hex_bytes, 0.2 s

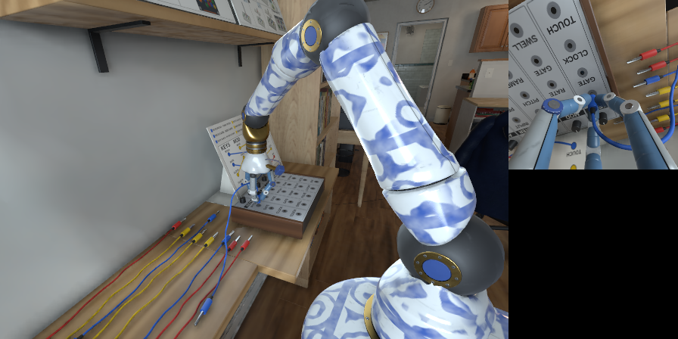R -4 371 663, -1 100 0, -98 -1 -22, 7, tips 0 -12 146, 9 6 146, -10 6 146. Base. Camera 459, -2 39 92, 100 4 0

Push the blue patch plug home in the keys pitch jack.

8057F287A800800800C668008407C07BE7D97978417D8798800800800
